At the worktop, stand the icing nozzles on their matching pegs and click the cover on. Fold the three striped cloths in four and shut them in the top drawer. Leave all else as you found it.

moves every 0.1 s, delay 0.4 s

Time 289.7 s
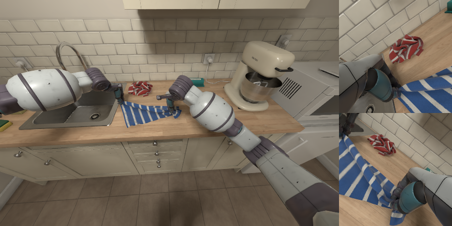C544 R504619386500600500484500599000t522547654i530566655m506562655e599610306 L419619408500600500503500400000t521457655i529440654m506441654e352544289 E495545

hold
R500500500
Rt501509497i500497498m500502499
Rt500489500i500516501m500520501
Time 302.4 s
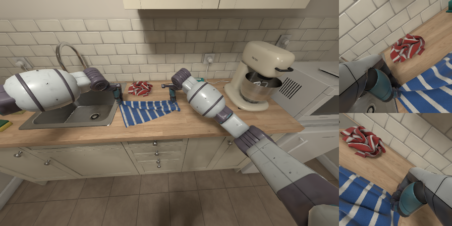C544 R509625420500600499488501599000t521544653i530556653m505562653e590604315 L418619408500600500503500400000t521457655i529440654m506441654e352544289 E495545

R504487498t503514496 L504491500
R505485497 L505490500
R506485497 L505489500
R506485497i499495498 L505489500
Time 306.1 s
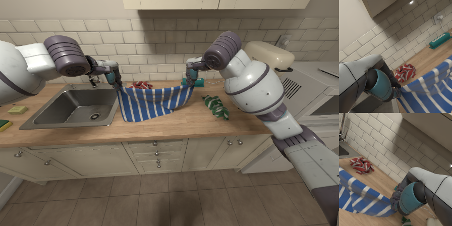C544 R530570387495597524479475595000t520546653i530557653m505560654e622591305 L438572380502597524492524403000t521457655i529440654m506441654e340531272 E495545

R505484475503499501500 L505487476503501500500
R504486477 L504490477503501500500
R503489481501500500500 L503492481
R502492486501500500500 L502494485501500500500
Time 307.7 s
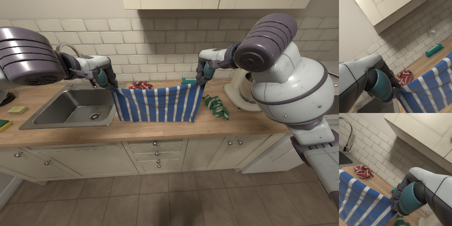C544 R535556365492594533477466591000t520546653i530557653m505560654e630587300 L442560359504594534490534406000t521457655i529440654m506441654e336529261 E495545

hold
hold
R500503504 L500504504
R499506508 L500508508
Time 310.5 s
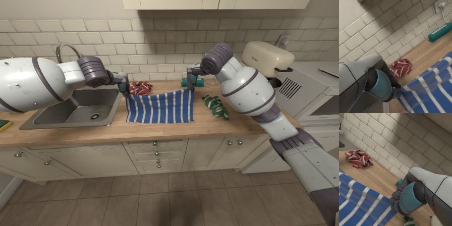C544 R533586400497599517481483597000t520546653i530557653m505560654e618595306 L440594393501599517495517402000t521457655i529440654m506441654e348538285 E495545

R499516516500501500500 L499516516499499500500
R499515515500501500500 L498516515499499500500
R498515514500501500500 L499514514
R498514512499501500500 L499512512500499500500e507502508
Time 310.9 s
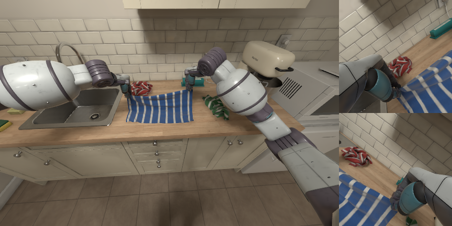C544 R532591406497599515482484597000t520546653i530557653m505560654e615596306 L440599399501599516496516401000t521457655i529440654m506441654e350539288 E495545

R499510510 L499509509
R500507507 L499507506
L500505503
hold
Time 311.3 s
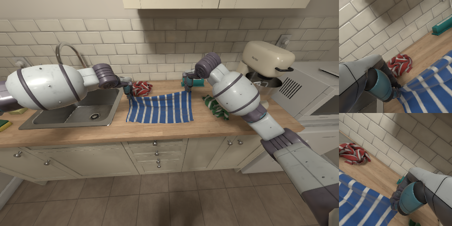C544 R532598413498599514484486598000t520546653i530557653m505560654e612598308 L440606406501599514497514401000t521457655i529440654m506441654e355542293 E495545

hold
hold
hold
hold
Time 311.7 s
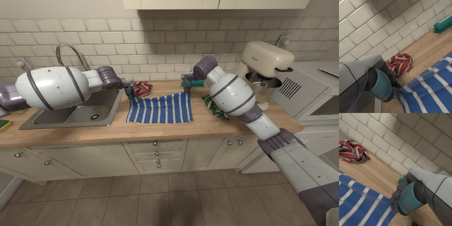C544 R532602416498599513484486598000t520546653i530557653m505560654e611599308 L439609408501599514498514401000t521457655i529440654m506441654e355543294 E495545

R501500495502501500500 L500500497501500500500
R501501489504501500500 L499500494503500500500
R502501483505501501500 L499500490505500500500
R503501479506501501500 L499500488507500500500
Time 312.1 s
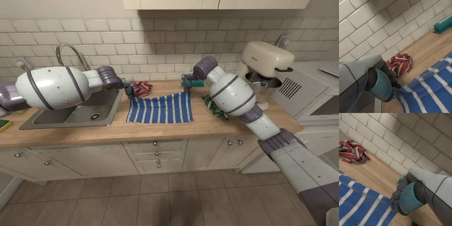C544 R532601416498599514484486598000t520546653i530557653m505560654e611599308 L439609408501599515498515401000t521457655i529440654m506441654e355543294 E495545

R503503477507500501500 L499500487507501500500
R503505478507500501500e518509478 L499501487507501500500
R503505479507501501500e516508479 L499501488507501500500
R503506480507501501500e514509478 L499502488507500500500
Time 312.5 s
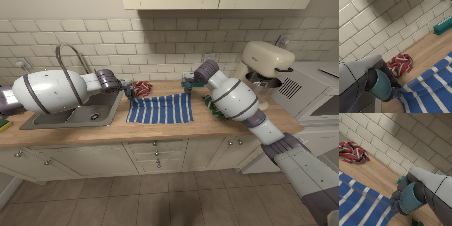C544 R532602410497598521486479597000t520546653i530557653m505560654e615602302 L439609405501598521498521402000t521457655i529440654m506441654e352545290 E495545

R502507480507501501500e512510478 L499502488508500500500
R502508480507502501500e511511478 L500503488508501500500
R502509480507502501500e510512477 L501506488507502500500
R502510480508502501500e508512476 L500506488507501500500
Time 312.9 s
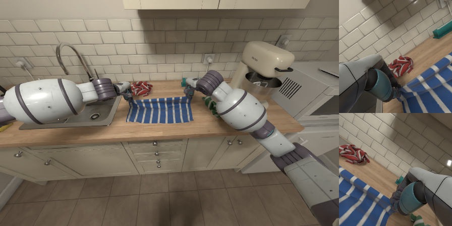C544 R533603401496595532487468594000t520546653i530557653m505560654e622606293 L439609400501595531497531405000t521457655i529440654m506441654e349549284 E495545

R502512481508503501500e507512475 L500508488508501500500
R502514482507503501500 L500510488508501500500
R501514482507503500500 L500511489508501500500
R501515482508502500500 L500512489508501499500
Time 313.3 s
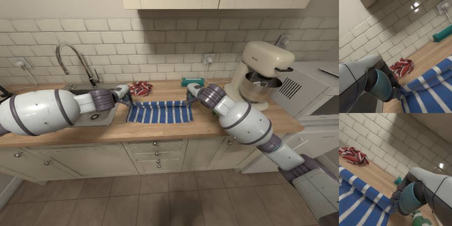C544 R534606393495591542490458590000t520546653i530557653m505560654e626611282 L439611395502591541496541409000t521457655i529440654m506441654e346553279 E495545

R501515483508502501500 L500512489507501499500e497510489
R502515484507503501500 L500512490507501500500
R501514485506503500500 L501510492506501500500
R501515487505502500500 L501512492505500500500
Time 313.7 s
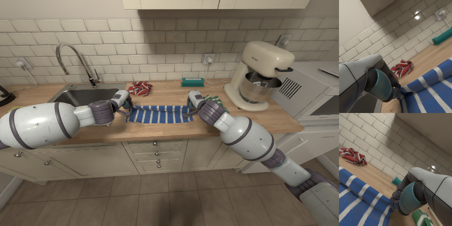C544 R534612385496585552493448585000t520546653i530557653m505560654e628617271 L439615391503586552495552415000t521457655i529440654m506441654e344558273 E495545

R500511491504502500500 L500508495504500500500
R500508494503502500500 L500507496503500500500
R500504497
L500502499
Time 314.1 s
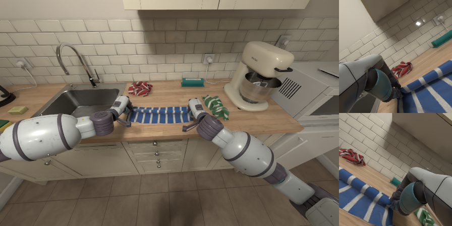C544 R534618379497580560497440580000t520546653i530557653m505561654e628622261 L439619388504581559494559419000t521457655i529440654m506441654e343563270 E495545

hold
hold
hold
Rt503512496i499497499m501499499 Lt502483495i500506498m500500499
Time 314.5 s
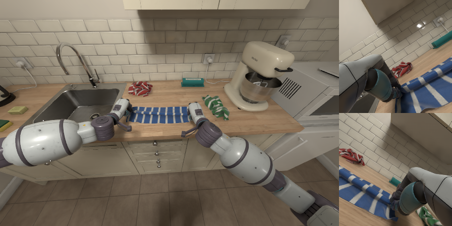C544 R534620378498579562498438579000t520546653i530557653m505561654e627624258 L439621387504579561494561421000t521457655i529440654m506441654e343565269 E495545

Rt502499499i500512503m500511501 Lt501497498i501491502m499487501
Rt501484500i500521502m500519500 Lt501512499i500475502m499472503
Rt502478501i501530501m500524501 Lt501518499i500474500m500477501
Rt501482501i500525499m500517500 Lt500519500i500476498m500484499
Rt500491500m500513500 Lt500510499i500487498m500491498
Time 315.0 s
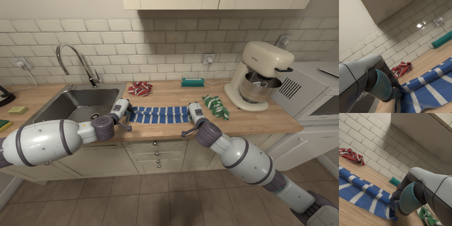C544 R534620378498579562498438579000t519547653i530559654m506562654e627624258 L439621387504579561494561421000t521456654i530439654m506439654e343565269 E495545

Lt500503500
Li500499500m500496500
hold
hold
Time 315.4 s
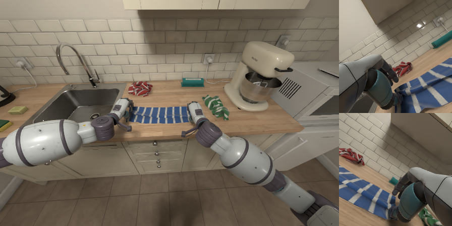C544 R534620378499579562498438579040t521527653i530589655m506586654e627624258 L439621387504579561494561421041t521474653i530411654m506414654e343565269 E495545

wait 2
R500493497497499499500 L501493498498500500500
R500486495494498499500 L501486495495500500500
R500479494492498500500e508484520 L502478493492500500500
R500478494489498500500 L503478492489500501500
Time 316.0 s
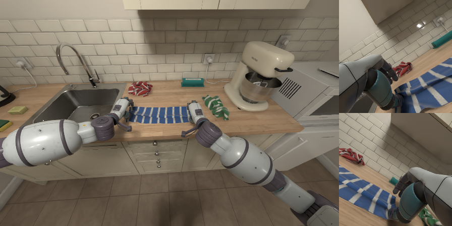C544 R534620378499579562498438579044t521526653i530590655m506590654e627624258 L439621387504579561494561421044t522474653i530410654m506410654e343565269 E495545

R498483496487497499500 L504483494487500501500e499477508
R496491499486497498500 L505492497486500501500e502479513
R490497502484497498500 L509498500484501501500e507482519
R485499504482497498500 L513499502483501501500e510483524
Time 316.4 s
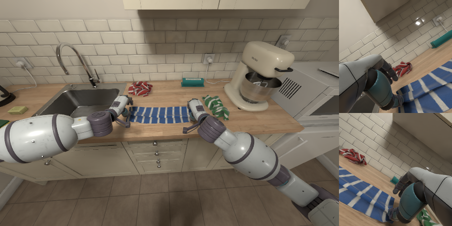C544 R534613375497585553496447585044t521526653i530590655m506591654e629619265 L440613384504585552494553415044t522474653i530410654m506410654e341558269 E495545

R481500506482497497500 L517499504482501501500
R479503506482497497500 L518503504482501501500
R478502506483497498500 L518502504482501501500
R479503505483496498500 L517503503482501501500
